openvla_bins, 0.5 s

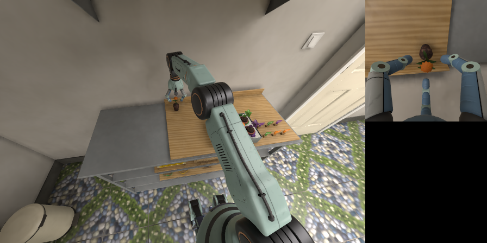R -45 -159 806, -3 57 82, -90 -38 22, 67, tips 0 -41 146, 36 21 146, -37 21 146. Base. Camera 668, 0 -61 -79

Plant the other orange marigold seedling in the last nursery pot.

128 155 162 127 129 127 93 128 135 128 124 126 128 133 126 128 128 128 128
